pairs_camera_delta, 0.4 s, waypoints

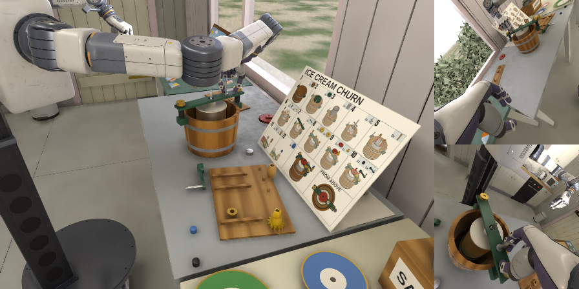R 47 -193 1004, 0 84 54, -97 -14 21, 25, tips 13 31 123, 24 71 126, 7 70 126, -10 40 66, -21 39 59. L -411 -424 1291, 0 85 53, -95 -16 26, 35, tips 15 -22 125, 24 -72 126, 6 -71 125, -10 -40 66, -21 -39 60. Base. Camera 1341, 0 -85 -53

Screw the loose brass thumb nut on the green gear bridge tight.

R: position x=+2 y=+2 z=-3 rotation rx=-1.0 ry=-1.4 rz=-1.0 grip=+10 thumb thumb_x=-4 thumb_y=-11 thumb_z=+1 index index_x=+0 index_y=-1 index_z=+0 middle middle_x=+0 middle_y=+0 middle_z=+0 ring ring_x=+0 ring_y=+0 ring_z=+0 little little_x=+0 little_y=+0 little_z=+0 | L: position x=+1 y=+0 z=-1 grip=-1 thumb thumb_x=+0 thumb_y=+0 thumb_z=+0 index index_x=+0 index_y=+0 index_z=+0 ring ring_x=+0 ring_y=+0 ring_z=+0 little little_x=+1 little_y=+0 little_z=-1 | base forward=+0 left=+0 turn_left=+0.0
